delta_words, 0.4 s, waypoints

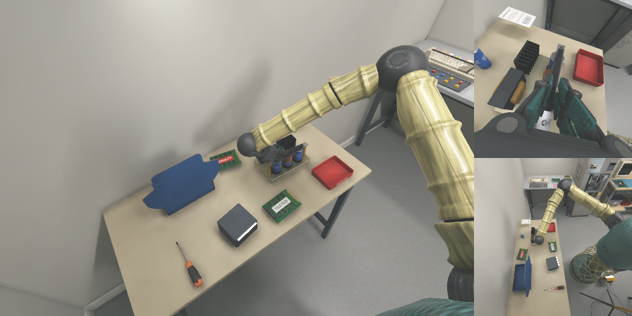R 117 813 679, 57 73 39, 57 0 -82, 13. Base. Camera 970, -7 77 63, 100 9 0

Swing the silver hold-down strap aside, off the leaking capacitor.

R right 37 near 37 ccw 19 close 13 B500500500
